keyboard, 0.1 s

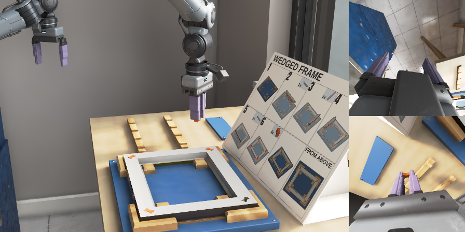R 63 458 1283, 1 100 0, -53 0 -85, 17. L -440 377 1630, 0 100 0, 94 0 -34, 94. Base. Camera 1317, 0 34 94, 100 1 0

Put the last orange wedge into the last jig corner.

R> d5 s27 x17
